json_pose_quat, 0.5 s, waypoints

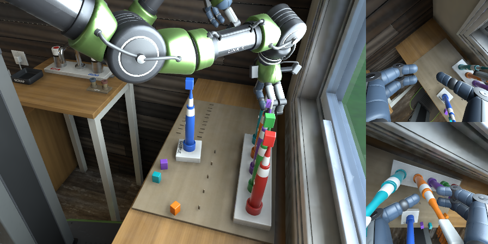R 643 94 191, 11 -25 -96, 20 -94 27, 29, tips 0 -22 129, 12 25 130, -12 25 130. L 528 304 348, 27 35 -90, 57 -81 -15, 33, tips 0 25 129, 12 -25 130, -12 -25 131. Base. Camera 446 -545 623, -4 80 -60, 100 5 1
{"right": {"position": [0.643, 0.094, 0.191], "rotation": [0.133, 0.985, 0.106, 0.041], "gripper": 0.029, "thumb": [0.000, -0.022, 0.129], "index": [0.012, 0.025, 0.130], "middle": [-0.012, 0.025, 0.130]}, "left": {"position": [0.528, 0.304, 0.348], "rotation": [0.133, -0.933, -0.278, -0.186], "gripper": 0.033, "thumb": [0.000, 0.025, 0.129], "index": [0.012, -0.025, 0.130], "middle": [-0.012, -0.025, 0.131]}, "base": [0.000, 0.000, 0.000]}

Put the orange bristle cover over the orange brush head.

{"right": {"position": [0.640, 0.094, 0.274], "rotation": [0.123, 0.983, 0.127, 0.045], "gripper": 0.026, "index": [0.012, 0.021, 0.131], "middle": [-0.012, 0.022, 0.131]}, "left": {"index": [0.012, -0.025, 0.131]}}
